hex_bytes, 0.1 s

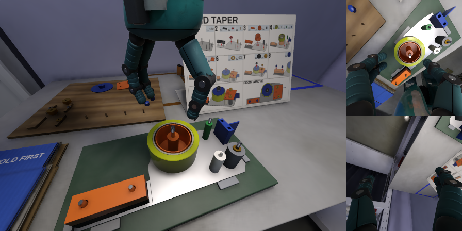R 331 -20 6, 26 94 22, -66 0 75, 126, tips 0 -75 146, 12 74 147, -12 74 147. L -13 105 164, 0 100 0, 84 0 -54, 78, tips 0 50 146, 12 -45 147, -12 -46 147. Base. Head 28 40. Camera 255, 0 64 77, 100 0 0

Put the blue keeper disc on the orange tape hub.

80080080080080080000080080080080080080080080080084E6D98278018088028198007DC80080083380080082D800800800800800800
